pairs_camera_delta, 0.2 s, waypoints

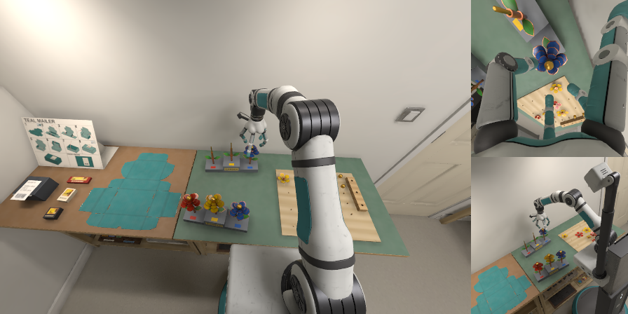R 98 -85 931, 0 64 77, 100 1 -1, 69, tips 0 -43 147, 109 -35 132, 25 35 147, -25 34 146, -110 -36 132. Base. Camera 894, 0 -64 -76

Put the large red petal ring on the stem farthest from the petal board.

position x=+30 y=+7 z=-19 rotation rx=-0.1 ry=+0.2 rz=+0.2 grip=+6 thumb thumb_x=+0 thumb_y=-3 thumb_z=+0 index index_x=+4 index_y=-2 index_z=-4 middle middle_x=+2 middle_y=+2 middle_z=+0 ring ring_x=-2 ring_y=+3 ring_z=+0 little little_x=-4 little_y=-1 little_z=-4 | base forward=+0 left=+0 turn_left=+0.0
